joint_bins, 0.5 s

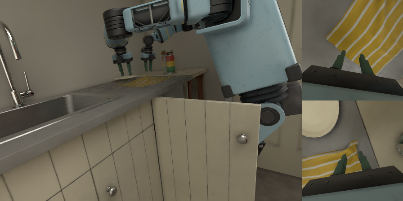R joints 122 19 -120 71 101 -67 59, 624 -162 977, 17 -6 -98, -19 -98 3, 36. L joints 106 26 -89 75 92 -79 -25, 590 122 984, 6 -18 -98, -96 -28 -1, 43. Torso joints 467. Base. Camera -97 839 1064, 57 -78 -26, -82 -56 -12

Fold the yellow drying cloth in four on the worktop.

127 142 137 151 122 131 73 91 127 128 129 129 129 125 111 99 128 128 128 128
